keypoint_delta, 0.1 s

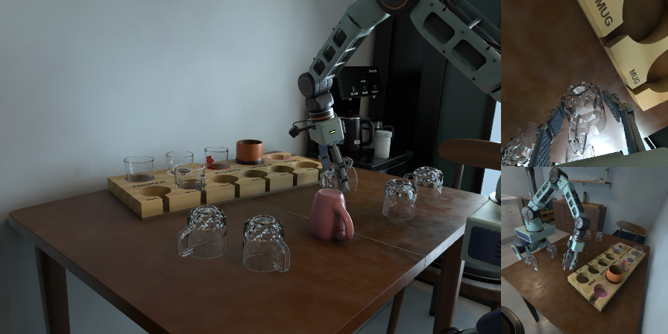R 246 336 1133, 28 96 6, -24 1 97, 81. Camera 373, 1 26 97, 100 -2 0

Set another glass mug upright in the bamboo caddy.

R532494509447510485448510485
